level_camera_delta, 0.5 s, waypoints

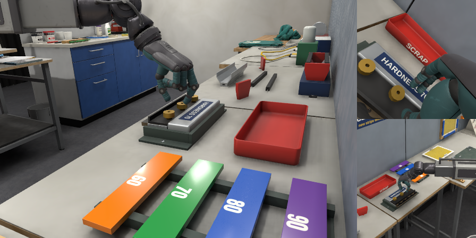R -9 185 648, -1 100 1, 94 2 -35, 36, tips 15 22 121, 24 73 123, 7 73 123, -9 32 78, -18 32 70. Base. Camera 262, -1 35 94, 100 4 0

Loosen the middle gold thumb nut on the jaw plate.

R511509519498607499500t500500500i500500500m500500500r500499499l500500501 B500500500
